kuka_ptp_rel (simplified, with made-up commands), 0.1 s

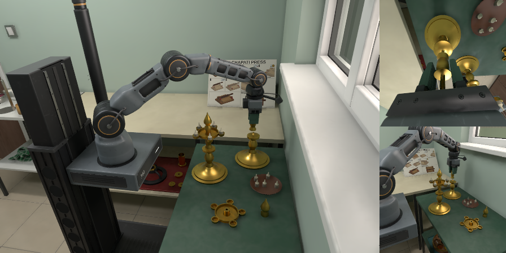R joints -28 52 60 0 68 -159, 583 281 215, 0 0 -100, 13 -99 0, 31. Torso joints 486. Base. Camera 579 -803 757, -22 85 -47, 97 22 -6

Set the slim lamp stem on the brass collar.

PTP_REL {A1 0.08, A2 0.43, A3 -0.55, A4 0.01, A5 0.14, A6 -0.09}
GRIP(0.5)
